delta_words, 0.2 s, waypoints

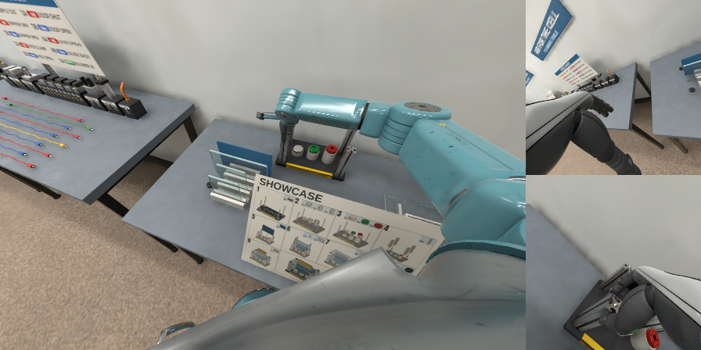R 90 459 553, 0 100 -1, 32 1 95, 23, tips 15 26 124, 24 64 125, 6 64 125. L -479 177 141, 0 100 0, 34 0 -94, 96, tips 15 12 123, 21 -106 124, 4 -106 125. Base. Head -20 52. Camera 1389, 0 79 62, 100 0 0

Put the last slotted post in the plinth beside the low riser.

R down 6 close 15t504534486i497481493m499482492 L right 0 B500500500
